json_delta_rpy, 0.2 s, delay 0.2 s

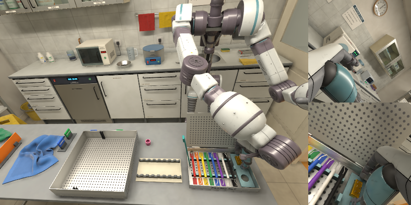R 669 133 36, 0 0 -100, -99 -12 0, 33, tips 22 22 153, 21 97 155, 9 54 92. L 760 230 409, 23 -97 1, -97 -23 -12, 119, tips 21 14 152, 30 -130 154, 6 -130 154. Base. Camera 1140 -125 703, -77 -22 -60, -22 97 -8

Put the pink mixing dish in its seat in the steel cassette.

{"right": {"position": {"x": 2.1, "y": -12.9, "z": 19.5}, "grip": 0.23, "thumb": {"thumb_x": -0.2, "thumb_y": 2.5, "thumb_z": -0.1}, "index": {"index_x": 1.1, "index_y": -3.1, "index_z": -0.5}}}
